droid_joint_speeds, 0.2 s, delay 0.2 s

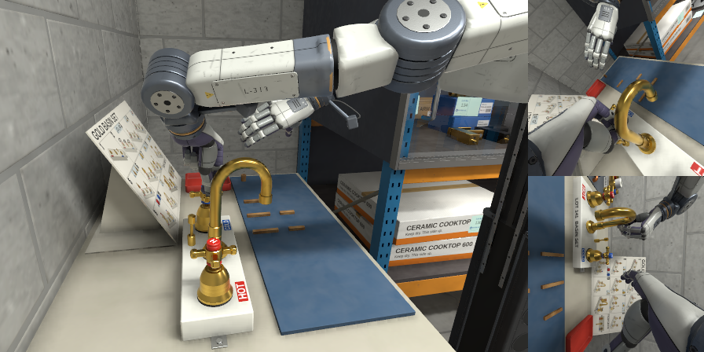R joints 56 51 -87 130 2 -85 35, 498 -212 209, 42 -56 -71, 82 57 3, 96, tips 15 -30 113, 21 123 113, 4 124 114, -13 124 110, -29 118 91. L joints 72 -6 -48 14 82 -86 -98, 653 3 176, 0 -1 -100, 36 93 0, 0, tips 15 -45 122, 23 -49 124, 5 -46 122, -10 -43 56, -22 -42 51. Torso joints 898. Base. Camera 680 586 416, -20 -92 -35, -98 21 2

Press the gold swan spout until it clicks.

[0.01, 0.00, 0.00, -0.03, 0.02, 0.03, -0.01, 0.00, 0.000, 0.000, 0.000, 0.000, 0.000, 0.000, 0.000, 0.000, 0.000, 0.000, 0.000, 0.000, 0.000, 0.000, 0.000, -0.13, 0.10, 0.03, 0.32, -0.15, 0.37, 0.73, 0.94, -0.035, 0.275, 0.130, 0.036, -0.190, 0.055, 0.015, -0.195, 0.065, 0.000, 0.015, 0.036, 0.005, 0.010, 0.031, 0.000, -0.001, 0.000, 0.00]
